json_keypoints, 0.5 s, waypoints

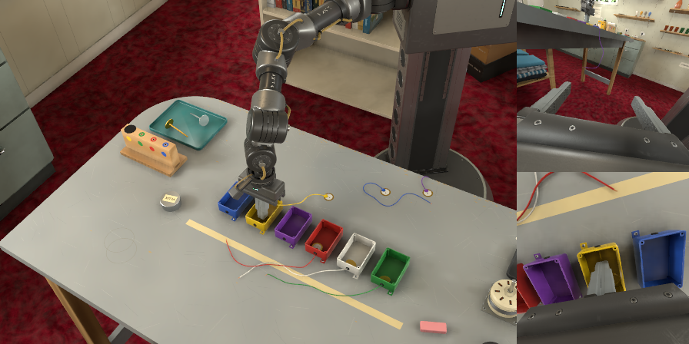R 554 -633 869, 8 -6 -100, -60 -80 -1, 0. L 474 137 744, -14 -98 -13, -99 14 -3, 110. Camera 1514 -609 2062, -68 -2 -73, 7 99 -8
{"right": {"points": [544.2, -626.8, 988.8, 560.2, -625.4, 869.5, 548.2, -641.4, 869.4]}, "left": {"points": [490.0, 255.1, 759.6, 409.3, 146.4, 742.6, 538.0, 128.1, 746.3]}}

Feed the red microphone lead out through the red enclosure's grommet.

{"right": {"points": [550.3, -629.9, 989.7, 568.6, -631.2, 870.7, 556.4, -647.1, 870.7]}, "left": {"points": [490.0, 255.2, 759.5, 409.3, 146.5, 742.6, 538.0, 128.1, 746.3]}}
